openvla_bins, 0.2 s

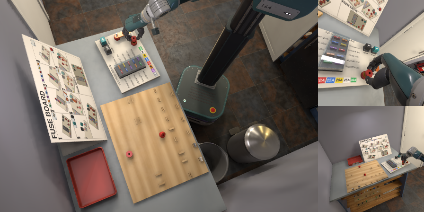R -117 -322 1129, -9 31 95, -99 2 -10, 20, tips 15 29 124, 24 65 125, 6 65 125, -10 42 56, -22 42 51. Base. Camera 1045, 8 -31 -95

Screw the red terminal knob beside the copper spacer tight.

128 128 128 121 153 202 14 128 128 128 128 128 128 128 128 128 128 128 128 128 128 128 128 128 128
